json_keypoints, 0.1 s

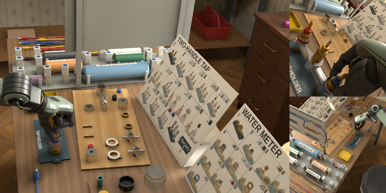R 476 67 95, 3 4 -100, 70 72 5, 4, tips 8 38 149, 32 70 150, 8 54 84, -13 50 74. Base. Camera 620 -978 929, 10 83 -55, 99 -6 9
{"arm": {"points": [471.6, 62.3, 214.7, 467.0, 58.2, 94.2, 484.1, 75.7, 95.4], "thumb": [8.2, 38.2, 148.6], "index": [31.7, 69.8, 150.4], "middle": [8.2, 53.6, 83.8], "ring": [-13.4, 50.1, 74.4]}, "base": [0.0, 0.0, 0.000]}

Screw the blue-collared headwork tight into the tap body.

{"arm": {"points": [471.6, 62.3, 214.6, 468.5, 59.7, 94.2, 482.6, 74.1, 95.3], "thumb": [24.2, 53.2, 143.6], "index": [24.7, 56.8, 144.4], "ring": [-13.4, 50.1, 74.5]}, "base": [-0.2, 0.0, 0.000]}
